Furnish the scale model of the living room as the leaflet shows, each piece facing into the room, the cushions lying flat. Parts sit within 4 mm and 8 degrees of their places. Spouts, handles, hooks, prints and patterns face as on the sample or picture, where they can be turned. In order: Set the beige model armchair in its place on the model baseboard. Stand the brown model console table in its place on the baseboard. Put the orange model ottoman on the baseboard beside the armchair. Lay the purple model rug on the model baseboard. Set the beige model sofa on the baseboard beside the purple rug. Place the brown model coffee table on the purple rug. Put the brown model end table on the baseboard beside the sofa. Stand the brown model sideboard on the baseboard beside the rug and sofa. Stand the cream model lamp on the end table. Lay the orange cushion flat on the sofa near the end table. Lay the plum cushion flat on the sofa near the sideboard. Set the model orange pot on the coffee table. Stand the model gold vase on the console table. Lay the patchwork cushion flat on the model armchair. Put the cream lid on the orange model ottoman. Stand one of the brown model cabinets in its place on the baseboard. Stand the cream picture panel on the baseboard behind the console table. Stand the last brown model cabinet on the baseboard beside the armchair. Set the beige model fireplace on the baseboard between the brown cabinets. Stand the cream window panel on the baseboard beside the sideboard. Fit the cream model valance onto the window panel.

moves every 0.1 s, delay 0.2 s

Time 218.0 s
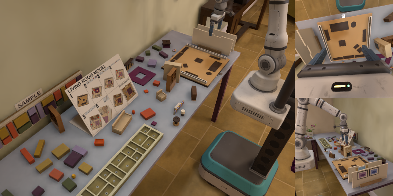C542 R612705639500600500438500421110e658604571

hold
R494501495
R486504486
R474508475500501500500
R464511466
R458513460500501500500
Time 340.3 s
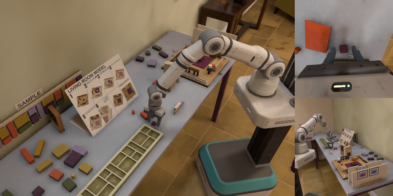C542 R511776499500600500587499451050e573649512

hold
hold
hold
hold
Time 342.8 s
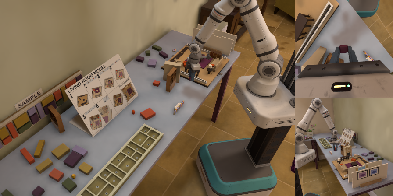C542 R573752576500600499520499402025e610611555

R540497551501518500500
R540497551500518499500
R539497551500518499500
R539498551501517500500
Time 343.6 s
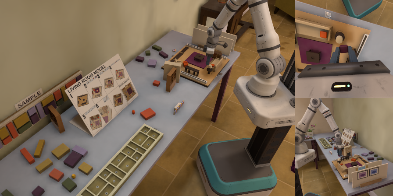C542 R606749617499600500471499404025e630611577

R539503551501513499500
R536509548501512500500
R532515542500510500500
R523519529500507499500
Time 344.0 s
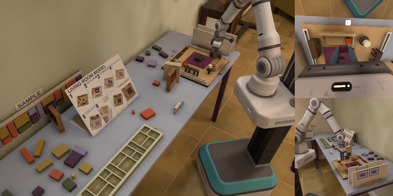C542 R622750638500600500452500412025e639614587

R513519517501504499500
R504513507501502500500
hold
hold
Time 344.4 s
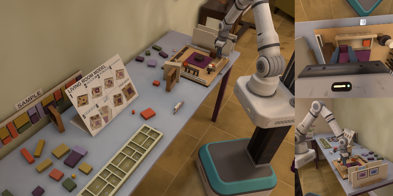C542 R631758648500600500444500417025e644623598

hold
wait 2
R500502500
R500504500500500499500
R500508500
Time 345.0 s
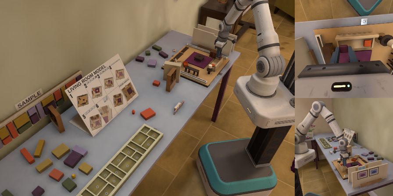C542 R630758648500600500444500417025e644623598

R500511500
R500512500
R500511500
R500509500
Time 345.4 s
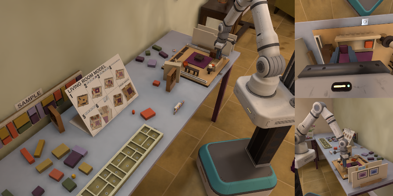C542 R630761648501600500444500417025e643625600

R500507500
R500504500
hold
hold
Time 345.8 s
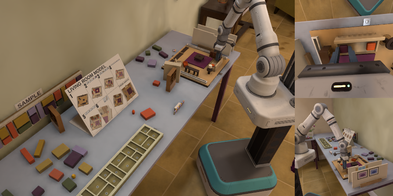C542 R630765648501600500444500417025e643627602

hold
R500500500501500500513
hold
hold
hold
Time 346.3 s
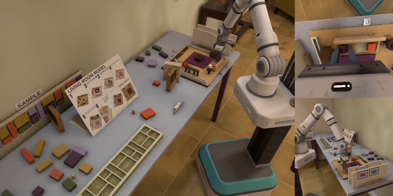C542 R630765648500600501444501417030e643627602

hold
hold
R499488499
R497476495500500500505
R488468481500498500500
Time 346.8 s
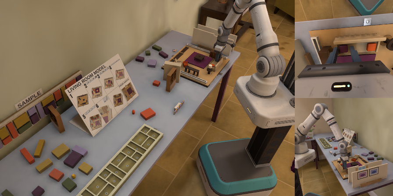C542 R630765648501600501444501417038e643626601

R479471465500495500500
R472478453500493500500
R469487448500492500500
R470494450499492500500
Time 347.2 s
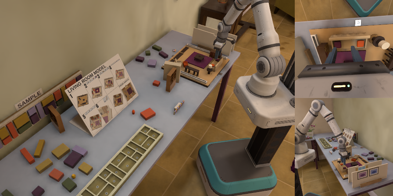C542 R626755641500600501447501415043e641618593

R472498454499492500500
R474500457499492500500
R473501457500491500500
R469501454500490501500
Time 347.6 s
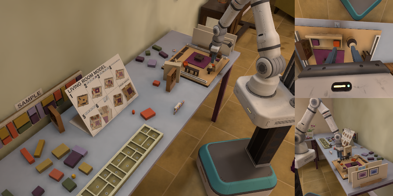C542 R614751621501600501457501410043e635611581

R466501450499489501500
R463501448499489500500
R461502448499488500500
R459502450499487500500
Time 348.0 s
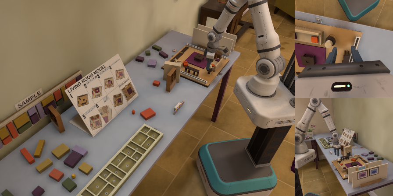C542 R602751602500600501470501405043e627609571

R458501451500487501500
R456501452500487501500
R454502453499487501500
R452502456499487500500
